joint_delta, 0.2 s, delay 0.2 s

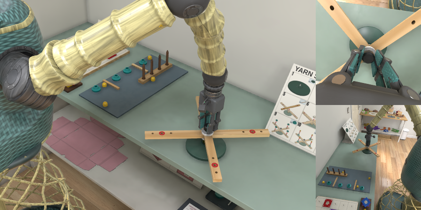R joints 138 34 5 114 -56 -34 28, 651 -385 115, 0 0 -100, -5 100 0, 30. Torso joints 687. Base. Camera -237 -1224 1109, 49 63 -60, 80 -60 2

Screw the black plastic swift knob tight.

R504409432501665569885470 B500500500
